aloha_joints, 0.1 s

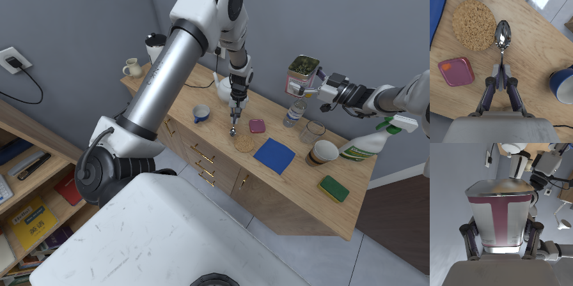R joints 120 -17 75 106 -75 -151, 667 112 305, 12 98 -15, -96 8 -27, 73. L joints 120 6 94 3 -38 22, 536 267 69, -20 -11 -97, -49 87 1, 6. Torso joints 697. Camera 110 43 673, 39 31 -87, 63 -78 0
[2.100, 0.106, 1.642, 0.055, -0.660, 0.378, 0.06, 2.093, -0.303, 1.304, 1.849, -1.302, -2.632, 0.76, 0.697]

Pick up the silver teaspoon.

[2.153, 0.107, 1.639, 0.120, -0.661, 0.649, 0.00, 2.071, -0.309, 1.193, 1.761, -1.231, -2.663, 0.62, 0.697]
